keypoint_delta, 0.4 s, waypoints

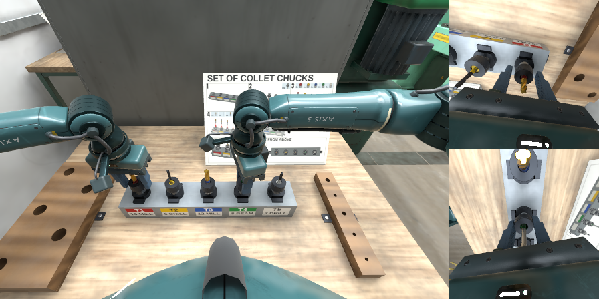R 48 393 288, 0 100 0, -23 0 97, 35. L -223 392 286, 1 100 9, -100 0 6, 48. Base. Head 0 44. Camera 502, 0 69 72, 100 0 0

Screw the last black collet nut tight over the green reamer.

R500502500490500488510500512 L502499512520501476474501479 B500500500
